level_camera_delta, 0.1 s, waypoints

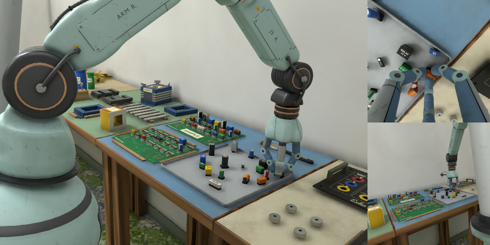R 264 385 790, 0 100 0, 69 0 -73, 12, tips 0 -13 145, 14 6 146, -12 7 146. Base. Camera 411, 1 31 95, 100 -3 0

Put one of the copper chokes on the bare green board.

R495471505499500500490t500502499i491499496m506500498 B500500500
